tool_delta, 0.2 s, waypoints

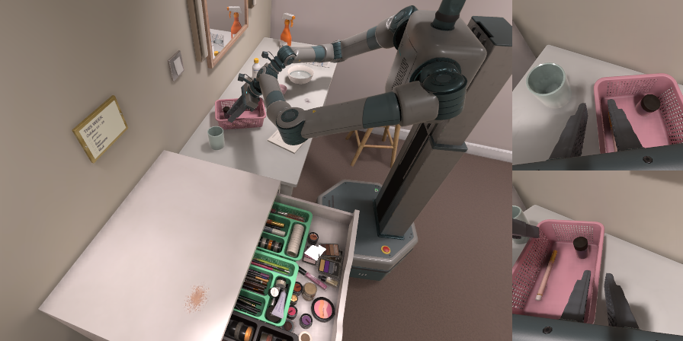R -39 854 1273, -70 69 -17, -11 13 98, 24. L -116 854 1096, -62 78 3, -12 -13 98, 35. Camera 949, 0 75 66, 100 0 0

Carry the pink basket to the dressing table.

R525500465501500500520 L521501462500500499509
